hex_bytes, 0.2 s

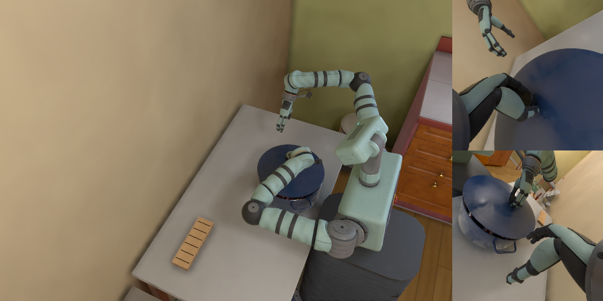R 215 1284 1252, 0 100 0, -51 0 -86, 77, tips 12 -5 104, 18 84 105, 3 84 105. L 228 1338 1042, 0 100 0, 28 0 -96, 18, tips 14 -24 104, 15 -56 104, 3 -53 104. Base. Camera 2345, -3 76 65, 100 4 0

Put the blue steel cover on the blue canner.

8008008008008008000A3800800800800800800800800800804801889800800800F5E800800800800800800800800800800800800
